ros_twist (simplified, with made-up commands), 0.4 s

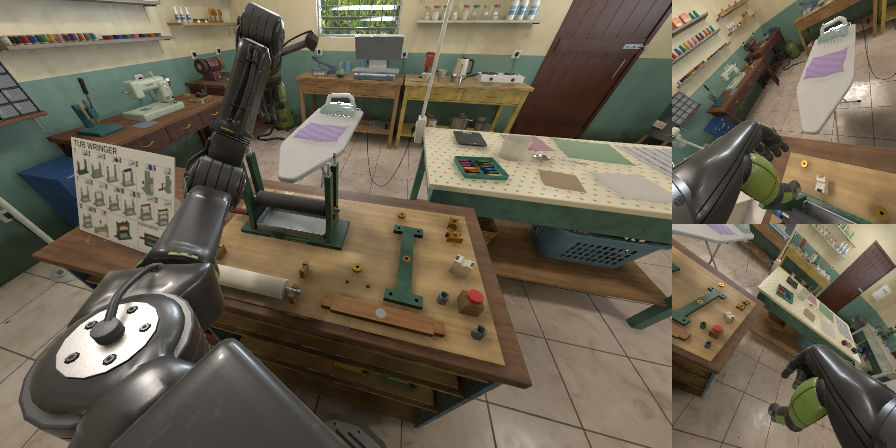R 350 -326 351, 0 0 -100, 97 25 0, 25, tips 15 19 124, 15 75 125, 6 43 74, -10 40 66, -21 39 60. L 534 557 324, 10 -1 -100, -46 -89 -3, 45, tips 15 -17 124, 21 -77 125, 4 -77 125, -13 -77 122, -27 -79 109. Base. Head 36 42. Camera 90 49 527, 60 43 -67, 58 -81 0

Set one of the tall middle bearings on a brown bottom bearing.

right_twist: {linear: {x: 0.000, y: 0.002, z: 0.000}, angular: {x: 0.00, y: 0.00, z: 0.00}}
right_gripper: {position: 0.026}
right_thumb: {thumb_x: 0.000, thumb_y: 0.000, thumb_z: 0.000}
right_index: {index_x: 0.000, index_y: 0.000, index_z: 0.000}
right_middle: {middle_x: 0.000, middle_y: 0.000, middle_z: 0.000}
right_ring: {ring_x: 0.000, ring_y: 0.000, ring_z: 0.000}
right_little: {little_x: 0.000, little_y: 0.000, little_z: 0.000}
left_twist: {linear: {x: 0.000, y: 0.001, z: -0.001}, angular: {x: 0.00, y: 0.00, z: 0.00}}
left_gripper: {position: 0.045}
left_thumb: {thumb_x: 0.000, thumb_y: 0.000, thumb_z: 0.000}
left_index: {index_x: 0.000, index_y: 0.000, index_z: 0.000}
left_middle: {middle_x: 0.000, middle_y: 0.000, middle_z: 0.000}
left_ring: {ring_x: 0.000, ring_y: 0.000, ring_z: 0.000}
left_little: {little_x: 0.000, little_y: 0.000, little_z: 0.000}
cmd_vel: {linear: {x: -0.005, y: 0.028}, angular: {z: -0.343}}
head: {pan: 0.00, tilt: 0.00}
